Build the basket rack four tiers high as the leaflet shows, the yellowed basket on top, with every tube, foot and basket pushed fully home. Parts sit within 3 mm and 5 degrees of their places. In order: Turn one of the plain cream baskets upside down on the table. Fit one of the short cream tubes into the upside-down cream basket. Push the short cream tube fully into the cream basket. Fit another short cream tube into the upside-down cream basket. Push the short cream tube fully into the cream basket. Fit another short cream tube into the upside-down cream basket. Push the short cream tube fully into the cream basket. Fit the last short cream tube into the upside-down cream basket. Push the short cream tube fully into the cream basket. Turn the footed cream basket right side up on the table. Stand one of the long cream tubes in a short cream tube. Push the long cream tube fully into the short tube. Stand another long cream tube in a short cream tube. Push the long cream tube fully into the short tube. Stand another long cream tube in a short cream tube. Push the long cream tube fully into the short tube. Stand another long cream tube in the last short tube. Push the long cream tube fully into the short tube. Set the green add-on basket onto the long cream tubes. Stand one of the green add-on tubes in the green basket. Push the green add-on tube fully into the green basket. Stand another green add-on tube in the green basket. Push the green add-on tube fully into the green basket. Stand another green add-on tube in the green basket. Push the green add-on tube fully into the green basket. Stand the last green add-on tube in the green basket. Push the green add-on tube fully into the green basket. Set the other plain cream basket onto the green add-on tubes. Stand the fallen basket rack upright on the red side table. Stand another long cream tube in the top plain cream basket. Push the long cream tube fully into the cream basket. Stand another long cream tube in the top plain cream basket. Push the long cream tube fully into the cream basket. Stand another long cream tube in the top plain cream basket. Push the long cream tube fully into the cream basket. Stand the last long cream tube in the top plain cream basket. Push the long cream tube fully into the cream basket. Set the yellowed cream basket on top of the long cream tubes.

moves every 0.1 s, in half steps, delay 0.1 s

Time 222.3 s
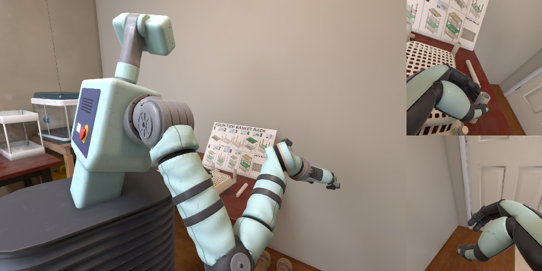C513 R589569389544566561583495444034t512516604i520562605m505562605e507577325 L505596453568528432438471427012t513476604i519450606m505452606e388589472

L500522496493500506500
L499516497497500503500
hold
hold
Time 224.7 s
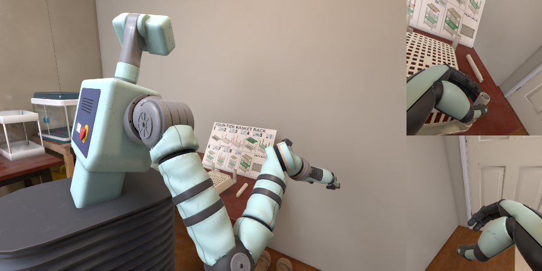C513 R589569389544566561583495444034t512516604i520562605m505562605e507577325 L504604450570530434435486425012t512476604i519451606m505451606e384590466

L489498491522500479500
L492500492520500482500
L495502496514500488500
L496502498505500493500
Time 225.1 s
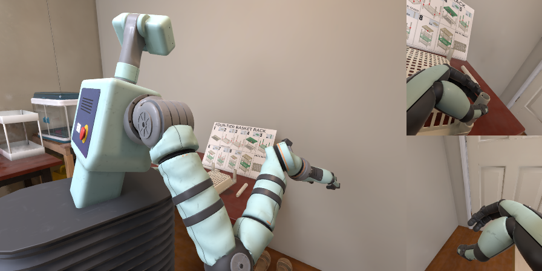C513 R589569389544566561583495444034t512516604i520562605m505562605e507577325 L502605448573530439435505424012t512476604i519451606m505451606e382590461

hold
hold
Ri500501500
Rt513507501i500510501m500505501
Rt534522495i501528497m500521503
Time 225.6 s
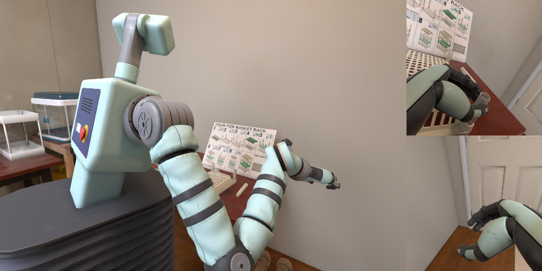C513 R589569389544566561583495444034t513516604i520563605m505562605e507577325 L502605448574529439435507424012t512476604i519451606m505451606e382591460

Rt543539481i502547485m499542498
Rt531551467i502543479m498553485
Rt502553462i501528480m498540482
Rt488537473i500513488m499524483
